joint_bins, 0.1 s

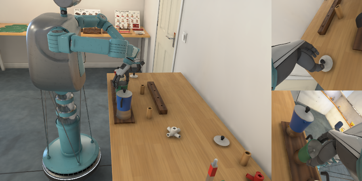R joints 95 19 -109 89 110 -102 -148, 389 -147 940, -1 1 -100, -80 -60 0, 74, tips 15 1 124, 21 91 125, 4 89 126. L joints 94 52 -124 92 71 -19 22, 529 269 862, 0 0 -100, -84 54 0, 40, tips 15 -20 124, 21 -74 125, 4 -74 125. Torso joints 340. Base. Camera 281 -1303 1532, 15 87 -48, 99 -14 5

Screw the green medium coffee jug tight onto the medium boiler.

128 128 128 128 128 128 128 145 129 139 124 128 120 127 128 124 127 128 128 128 128 128 128 128 106 128 128 128 128 128 128 128 128 128 128 128 128 128
